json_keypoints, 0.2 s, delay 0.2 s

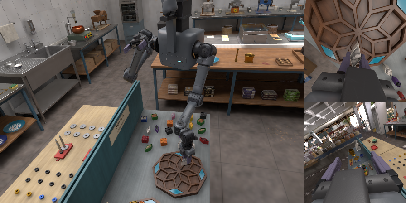R 502 -1 776, 95 30 -8, 27 -93 -26, 94. L 514 365 89, 0 0 -100, -35 -93 0, 30. Base. Camera 1296 796 1143, -63 -55 -55, -61 79 -8
{"right": {"points": [387.5, -36.9, 785.0, 486.0, 52.1, 790.7, 517.1, -53.5, 760.7]}, "left": {"points": [513.8, 364.9, 208.8, 505.4, 341.3, 88.7, 523.2, 388.4, 88.8]}, "base": [0.0, 0.0, 0.000]}

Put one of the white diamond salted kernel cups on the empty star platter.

{"right": {"points": [387.5, -36.9, 785.1, 486.0, 52.0, 790.8, 517.1, -53.5, 760.8]}, "left": {"points": [514.2, 366.7, 176.5, 506.6, 345.4, 56.5, 522.7, 387.9, 56.5]}, "base": [0.1, -0.1, 0.000]}
